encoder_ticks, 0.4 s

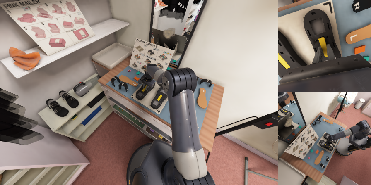R joints -46 59 57 9 59 42, 461 455 64, -3 15 -99, 1 99 15, 17. Torso joints 511. Base. Camera 1 197 707, 48 34 -81, 58 -82 0
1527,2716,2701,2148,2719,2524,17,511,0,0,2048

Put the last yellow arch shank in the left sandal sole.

1490,2756,2624,2045,2808,2609,0,511,0,0,2048
